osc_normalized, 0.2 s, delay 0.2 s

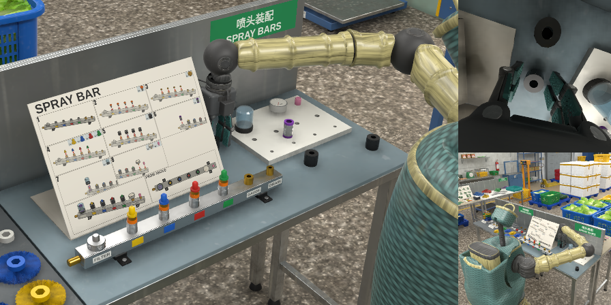R 798 -117 28, 2 6 -100, -14 -99 -6, 52. Base. Camera -344 1092 1050, 56 -63 -54, -72 -69 4

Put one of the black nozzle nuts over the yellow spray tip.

[0.000, 0.000, 0.000, 0.000, 0.000, 0.000, 0.57, 0.000, 0.000, 0.000]
